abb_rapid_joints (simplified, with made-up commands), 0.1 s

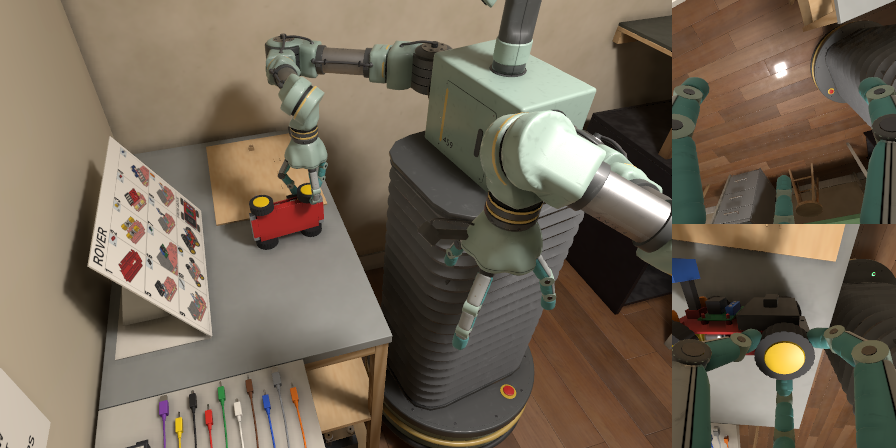R joints 89 44 -85 128 -128 117 77, 387 -180 130, 0 -2 -100, -85 53 -2, 49, tips 0 -32 145, 28 16 146, -28 17 146. L joints 133 72 -100 120 -118 142 -93, 333 370 312, 0 0 -100, 0 -100 0, 142, tips 0 82 147, 71 -41 147, -71 -41 147. Torso joints 326. Base. Camera 681 668 825, -29 -68 -67, -91 41 -2
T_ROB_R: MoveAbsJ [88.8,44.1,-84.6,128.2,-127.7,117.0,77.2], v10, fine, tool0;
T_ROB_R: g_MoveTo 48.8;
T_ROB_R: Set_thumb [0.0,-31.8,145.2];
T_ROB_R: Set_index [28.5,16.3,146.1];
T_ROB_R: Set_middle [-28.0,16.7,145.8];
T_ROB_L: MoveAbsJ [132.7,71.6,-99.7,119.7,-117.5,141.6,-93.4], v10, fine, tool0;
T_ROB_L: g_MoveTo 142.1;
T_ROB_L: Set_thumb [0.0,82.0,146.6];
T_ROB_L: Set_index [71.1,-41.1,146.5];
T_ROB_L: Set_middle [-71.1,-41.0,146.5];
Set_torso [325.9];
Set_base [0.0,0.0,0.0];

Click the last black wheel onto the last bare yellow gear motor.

T_ROB_R: MoveAbsJ [87.8,43.4,-85.8,128.1,-129.1,116.7,77.8], v50, fine, tool0;
T_ROB_R: g_MoveTo 34.0;
T_ROB_R: Set_thumb [0.0,-2.6,131.5];
T_ROB_R: Set_index [-8.5,-5.5,123.1];
T_ROB_R: Set_middle [7.8,-4.7,123.7];
